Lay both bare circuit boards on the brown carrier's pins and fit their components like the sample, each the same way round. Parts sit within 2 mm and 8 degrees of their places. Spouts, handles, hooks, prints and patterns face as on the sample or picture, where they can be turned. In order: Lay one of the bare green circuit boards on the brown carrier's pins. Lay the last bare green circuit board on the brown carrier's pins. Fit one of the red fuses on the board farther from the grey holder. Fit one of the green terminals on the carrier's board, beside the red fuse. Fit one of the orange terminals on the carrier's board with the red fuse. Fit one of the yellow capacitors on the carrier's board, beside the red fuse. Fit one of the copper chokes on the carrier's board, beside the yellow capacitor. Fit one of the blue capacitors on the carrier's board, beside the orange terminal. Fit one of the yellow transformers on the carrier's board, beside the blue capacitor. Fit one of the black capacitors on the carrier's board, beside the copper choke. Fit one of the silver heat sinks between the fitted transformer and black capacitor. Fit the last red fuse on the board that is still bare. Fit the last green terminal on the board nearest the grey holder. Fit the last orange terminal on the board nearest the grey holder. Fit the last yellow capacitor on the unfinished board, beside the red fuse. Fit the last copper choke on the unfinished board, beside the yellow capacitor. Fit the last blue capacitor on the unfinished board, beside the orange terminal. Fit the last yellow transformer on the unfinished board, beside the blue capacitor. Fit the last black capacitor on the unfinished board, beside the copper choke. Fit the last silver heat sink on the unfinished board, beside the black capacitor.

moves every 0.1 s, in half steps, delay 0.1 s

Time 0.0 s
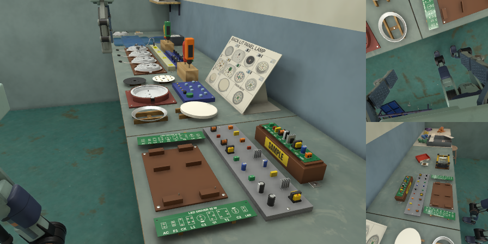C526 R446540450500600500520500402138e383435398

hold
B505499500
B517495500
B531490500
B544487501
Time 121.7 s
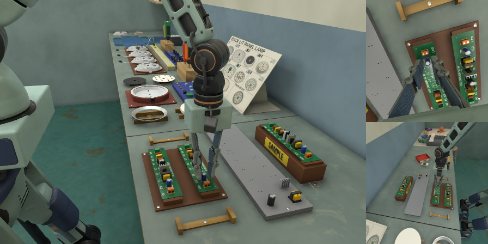C526 R514602390500600500403500474021e463462406

R591480471
R613492466
R623498462
R623500462
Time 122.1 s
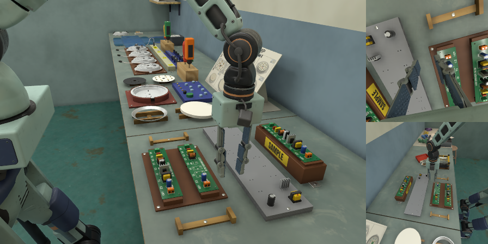C526 R532597385500600500403500474036e470468404

R618502464
R605506469
R585510475
R559514484
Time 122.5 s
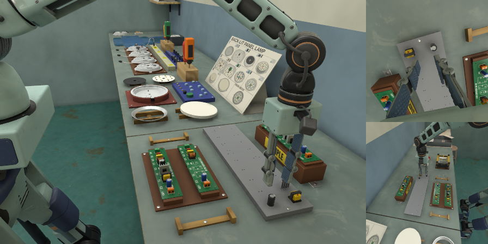C526 R557598377499600500403499474036e483486396

R534518491
R515516496
R504508500
hold
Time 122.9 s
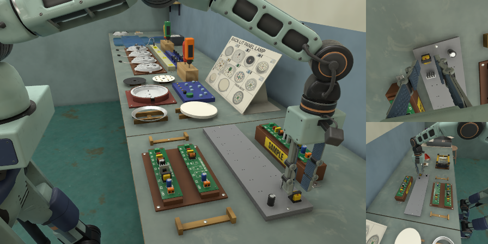C526 R566601375499600500403499474036e487496392

hold
hold
R500514500
R500526500
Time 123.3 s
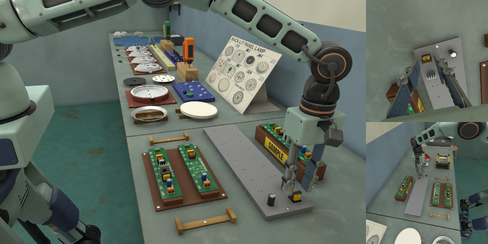C526 R566601375500600500403500474036e487496392

R500528500
R502520501
hold
R500504500
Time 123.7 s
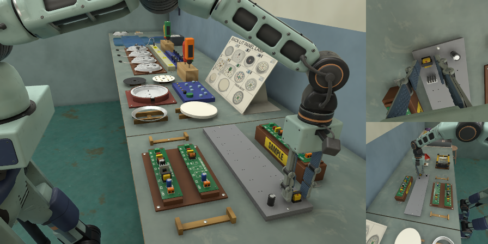C526 R566606375500600500403500474036e488499392

R500500500500502500479
hold
hold
hold
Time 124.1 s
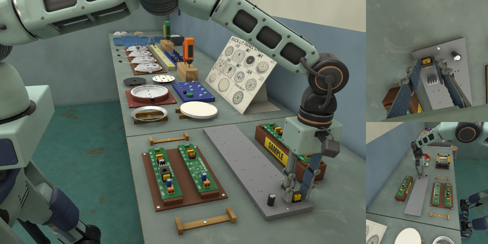C526 R566607375500600500403500475028e488499392

hold
hold
hold
hold
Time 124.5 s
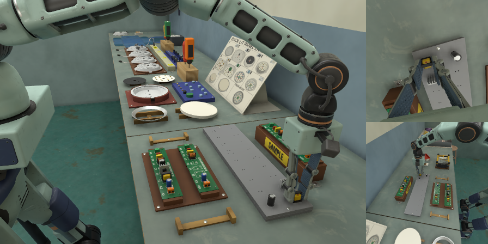C526 R566607375500600500403500475023e488499392

R500486500
R497472501500498500500
R487462505500496500500
R476462509500490500500
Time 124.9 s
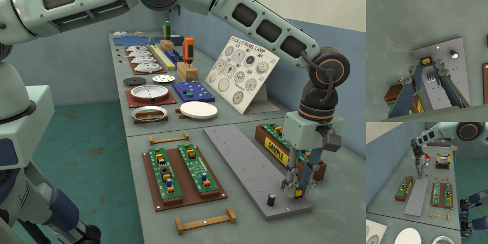C526 R565603375500600500403500474023e488497392

R465464515500472500500
R457474519499450502500e474446519
R453482519499428502500
R453488519499412502500
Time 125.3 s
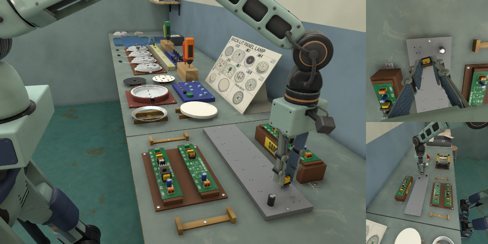C526 R558596378500600500414500448023e483485395

R450492520499402502500
R450494520500398500500
R450496520502398501500
R450498520501398503500
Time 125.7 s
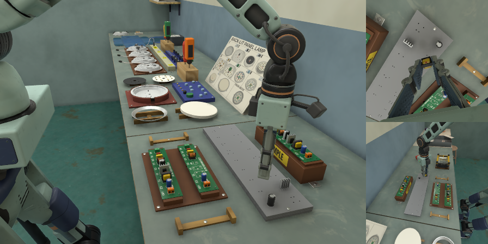C526 R547595382501600500471500404023e477474394

R452498521499398502500
R451498523499400502500
R449500522500398500500
R450500520500398500500
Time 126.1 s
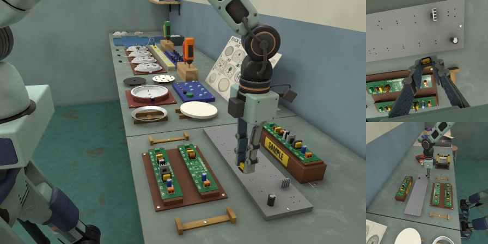C526 R536594387500600500546500411023e471465389

R450500520499398502500
R450502520499400502500
R453502519501402503500
R450504520501404503500
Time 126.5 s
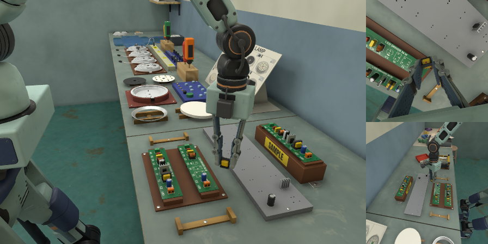C526 R525595391501600500595499468023e466459384

R452508521500422500500
R452514521500442500500
R461522516500464500500
R471532512502484501500
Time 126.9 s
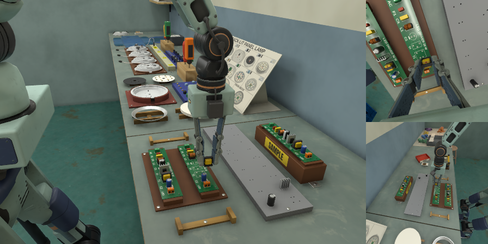C526 R515597396501600500598499521023e463456380

R483532508501494503500
R495524502
R498512499
hold
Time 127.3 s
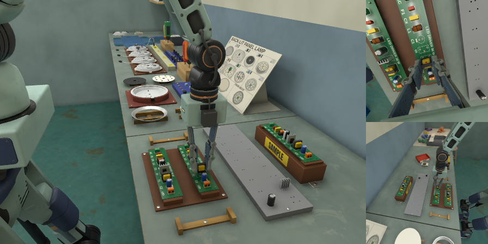C526 R512603397500600500597500525023e466458381

hold
hold
R502502501
R502506501
R500512500
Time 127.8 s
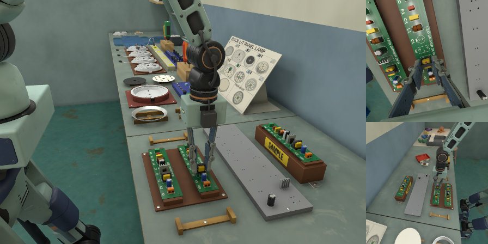C526 R512603397500600500597500525023e466459381

R500516500
hold
hold
hold
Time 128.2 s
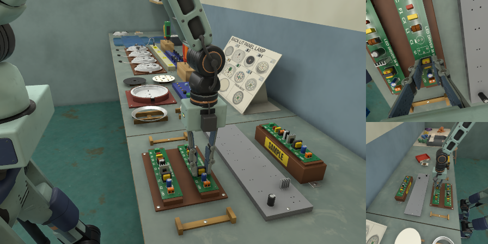C526 R512605397500600500597500525023e467460381

R500502500500500500510
R500502500500500500509
hold
hold
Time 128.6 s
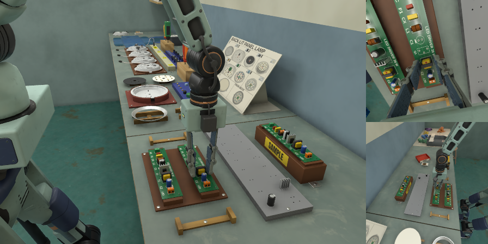C526 R512606397500600500597500525032e468460381

R500492500
R500482500
R504472495e481484503
R514468488e484484497
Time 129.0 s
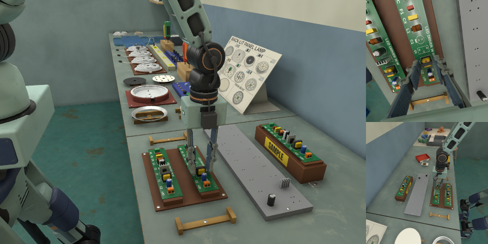C526 R512603397500600500597500525032e466459381

R539470475e496496483
R565480456e513512469
R582490442500500500495
R596496434
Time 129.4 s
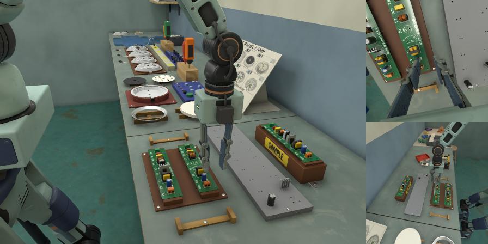C526 R522597390500600500597500525032e466459378

R596500434
R590502437
R578504444
R564508458
